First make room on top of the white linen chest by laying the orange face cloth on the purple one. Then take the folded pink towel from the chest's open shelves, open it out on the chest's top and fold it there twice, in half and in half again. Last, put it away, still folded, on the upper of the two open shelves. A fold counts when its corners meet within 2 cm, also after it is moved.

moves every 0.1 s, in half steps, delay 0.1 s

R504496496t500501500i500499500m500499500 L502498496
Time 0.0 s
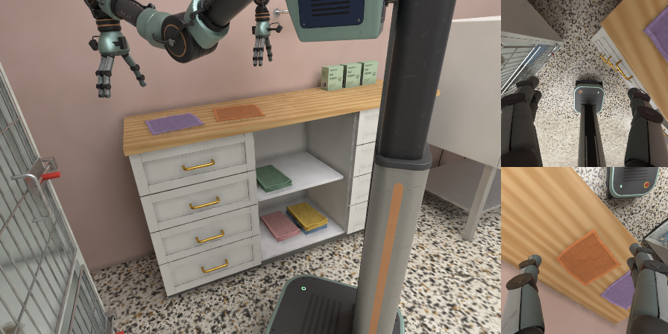C526 R512533573500600500459500409126t500425646i512574647m488574647e585444558 L404533465500600500541500591126t500575645i512426647m488426647e466502422

Rt500509500i500491500m500491500
Rt500512500i500488500m500488500
Rt500511499i500489499m500489499
Rt500508499i500490499m500490499
Rt500506500i500489500m500489500
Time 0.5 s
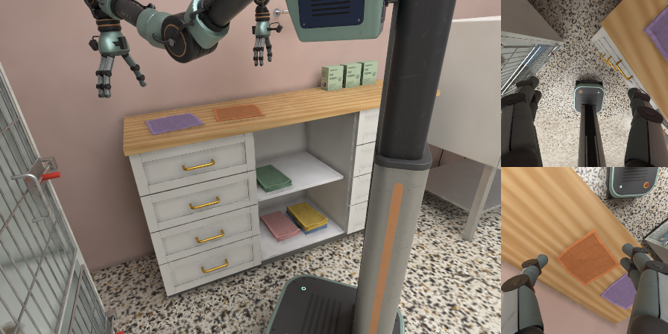C526 R512532573500600500459500409105t500438646i512560647m488560647e585444558 L404533465500600500541500591126t500575645i512426647m488426647e466502422

Rt500506500i500488500m500488500
Rt500506500i500488500m500488500
Rt500507500i500488500m500488500
Rt500508500i500488500m500488500
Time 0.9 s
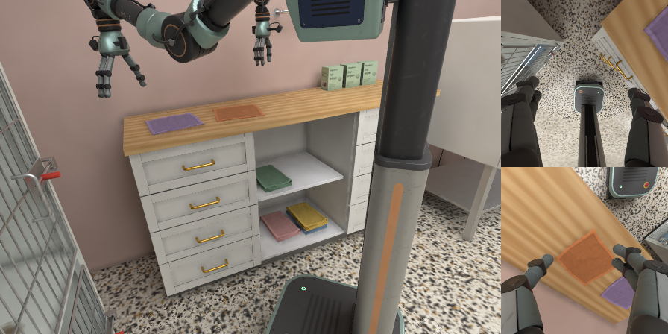C526 R512532573500600500459500409080t500447646i512544647m488544647e585444558 L404533465500600500541500591126t500575645i512426647m488426647e466502422

Rt500509500i500488500m500488500
Rt500509500i500488500m500488500
Rt500509500i500488500m500488500
Rt500509500i500495500m500495500
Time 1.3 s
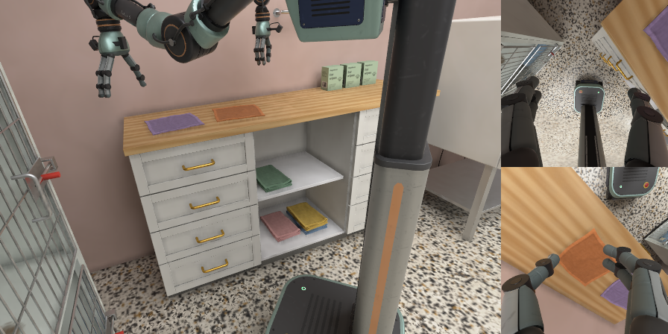C526 R512532573500600500459500409058t500456646i512532647m488532647e585444558 L404533465500600500541500591126t500575645i512426647m488426647e466501422

Rt500512500i500495500m500495500
Rt500512500i500496500m500496500
Rt500508500i500499500m500499500
Rt500508498i500492498m500492498
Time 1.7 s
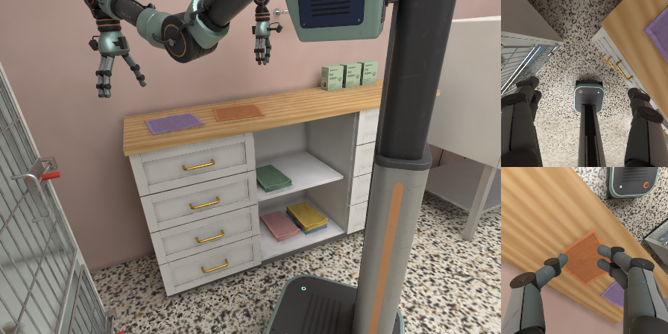C526 R512532573500600500459500409037t500471646i512525647m488525647e585444558 L404533465500600500541500591126t500575645i512426647m488426647e466501422

Rt500504500i500499500m500499500
Rt500508498i500495499m500495499
Rt500516495i500489497m500489497
Rt500499501i500502501m500502501
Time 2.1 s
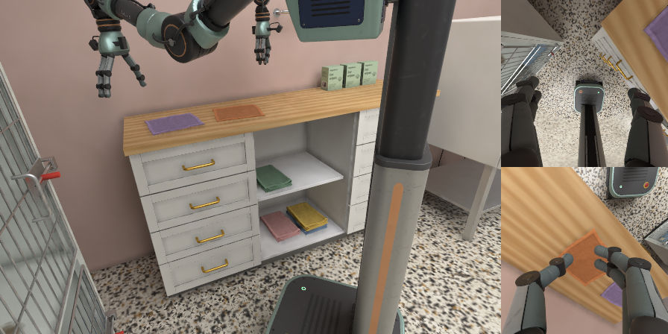C526 R512532573500600500459500409026t500478644i512521646m488521646e585444558 L404533465500600500541500591126t500575645i512426647m488426647e466502422

hold
hold
hold
Rt500499500
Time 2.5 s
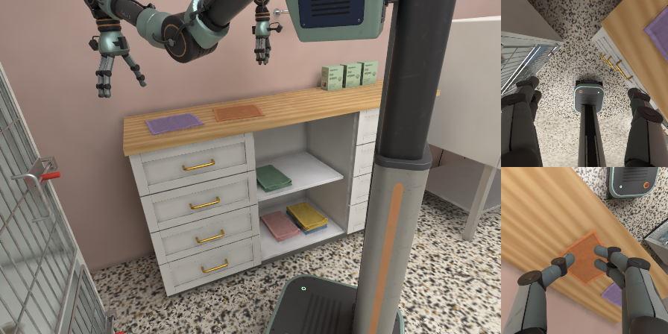C526 R512532573500600500459500409031t500475646i512524647m488524647e585444558 L404533465500600500541500591126t500575645i512426647m488426647e466501422

hold
hold
R504496494
R506494494
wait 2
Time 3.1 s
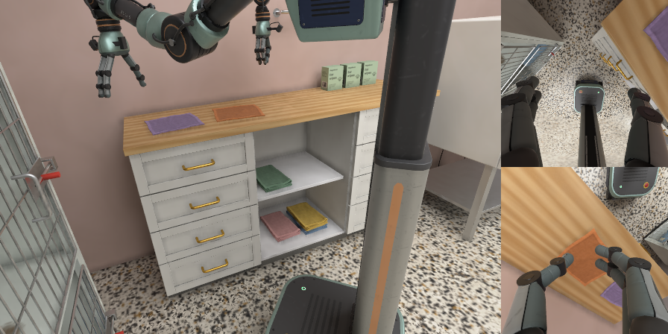C526 R512532572500600500459500409031t500475646i512524647m488524647e586446558 L404533465500600500541500591126t500575645i512426647m488426647e466502422

hold
R502498496
hold
R500498494500500502500
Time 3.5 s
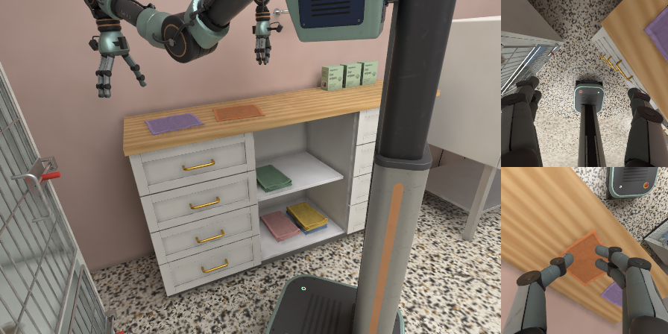C526 R512532572500600500459500409031t500475646i512524647m488524647e586445558 L404533465500600500541500591126t500575645i512426647m488426647e466502422

R496500494500502506500
R490504494498502510500 L502498498
R484506492498504514500
R478508492498504516500
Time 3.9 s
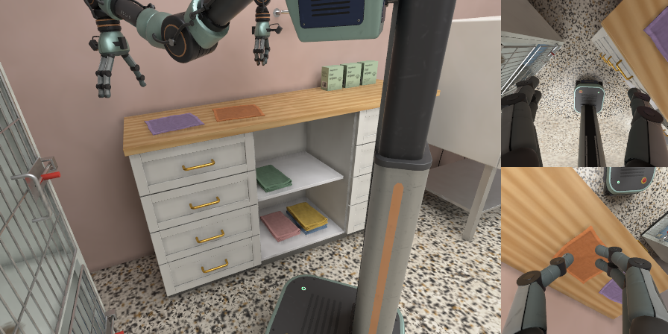C526 R508534571492600498457495410031t500475646i512524647m488524647e587449558 L404533465500600500541500591126t500575645i512426647m488426647e466501422

R472508489496504520500
R466508487494506522500
R460506487493508526500
R456506487493510530500
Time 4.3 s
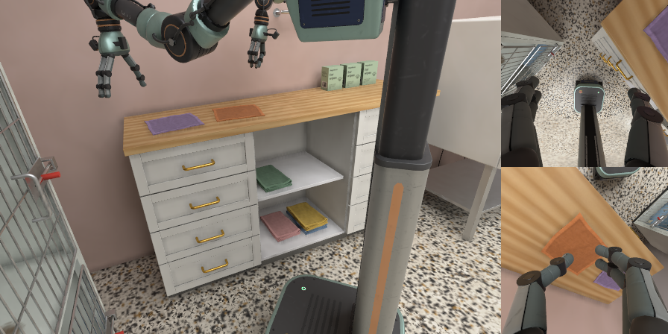C526 R500536569475597494455483412031t500475646i512524647m488524647e588452559 L404533465500600500541500591126t500575645i512426647m488426647e466501422

R452504485493510534500
R448498487491510536500
R446494487489512538500
R442488487489516542500
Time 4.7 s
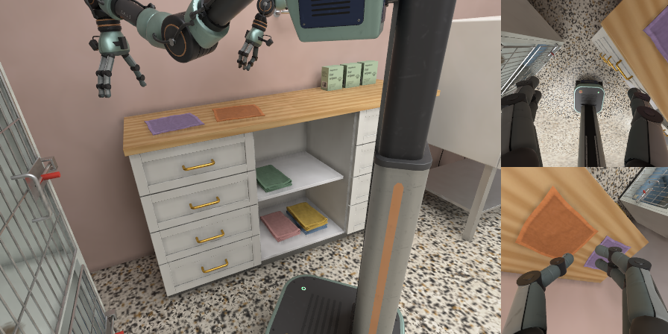C526 R489536567453588491455467417031t500475646i512524647m488524647e591459559 L404533465500600500541500591126t500575645i512426647m488426647e466501422

R442482487489516544500
R442474489487518548500e514558496
R446470493485520548500e514552492
R448462495485520552500e514560490
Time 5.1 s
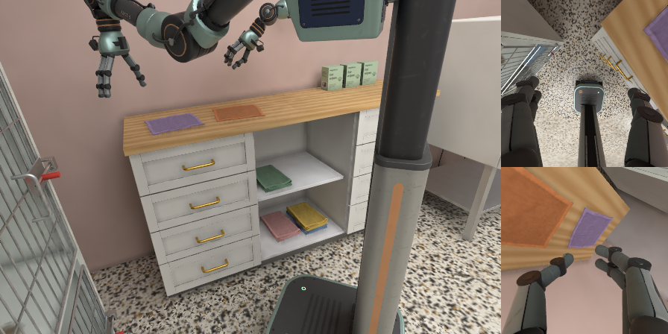C526 R473530566422562492460441429031t500475646i512524647m488524647e594471558 L404533465500600500541500591126t500575645i512426647m488426647e466501422

R452454499485522554500e514568486
R460446505483524554500e512568482
R468440509481526554500e510570480
R478436513481528558500 L502498496
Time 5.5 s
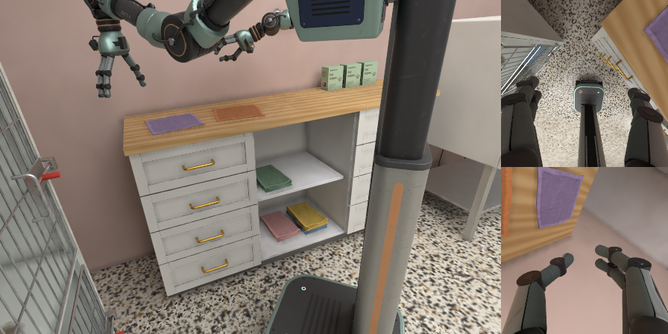C526 R464520568405532501474422443031t500475646i512524647m488524647e597484555 L404533465500600500541500591126t500575645i512426647m488426647e466501422

R490434518481528560500
R501434524479530558500
R513434528479532560500
R527438531479532560500
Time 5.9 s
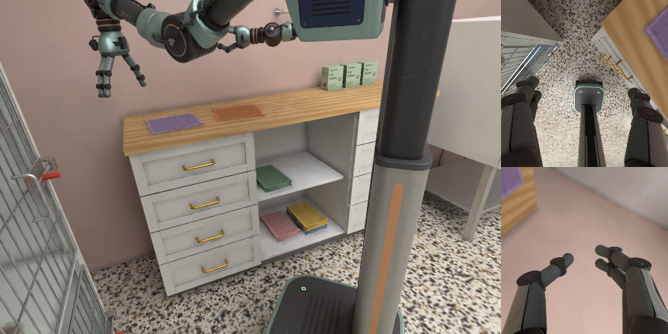C526 R464505574403491521500409460031t500475646i512524647m488524647e599498549 L404533465500600500541500591126t500575645i512426647m488426647e466501422

R541442533477534561500
R555448535477534561500
R569460538475536561500
R579476540471538561500
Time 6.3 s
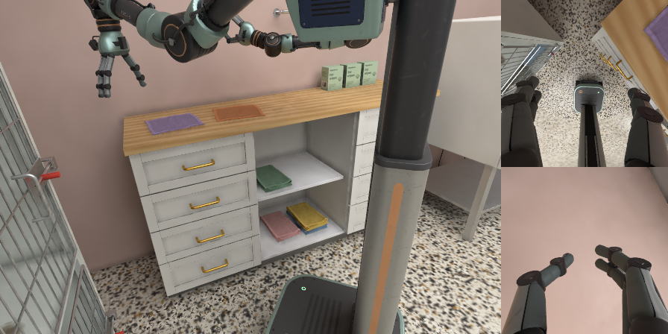C526 R475494583424457548533410473031t500475646i512524647m488524647e598513540 L404533465500600500541500591126t500575645i512426647m488426647e466501422

R591492540467538563500
R599508540463540563500
R601526536461542563500
R601546532459544563500
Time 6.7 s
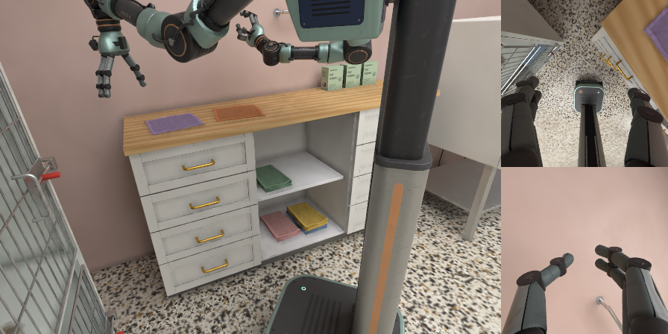C526 R499497594472450582569430481031t500475646i512524647m488524647e594525529 L404533465500600500541500591126t500575645i512426647m488426647e466501422

R595566524455546563500
R584584516449548561500
R560602509441546557500
R522606502437538549500
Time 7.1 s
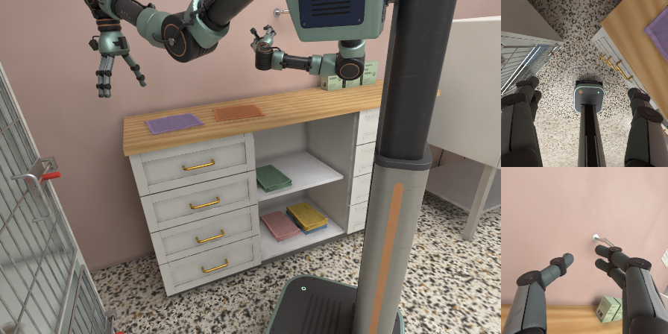C526 R515514598513478597585453478031t500475646i512524647m488524647e583536518 L404533465500600500541500591126t500575645i512426647m488426647e466501422

R488598496437528541500
R462582487441516533500
R446568479443508529500
R437556471445502525500
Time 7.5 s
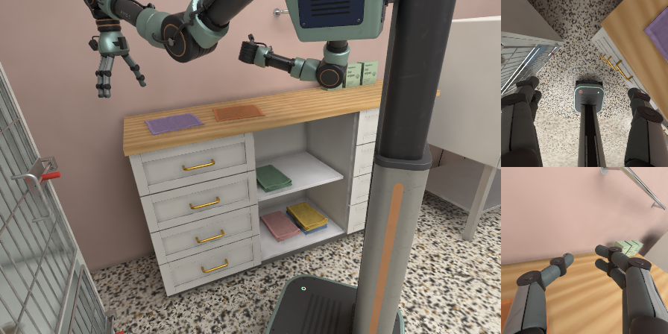C526 R508535596527527592593467483031t500475646i512524647m488524647e565539515 L404533465500600500541500591126t500575645i512426647m488426647e466501422

R433546462450498521500
R429536456452496519500
R425526452454494519500
R425518448458492517500
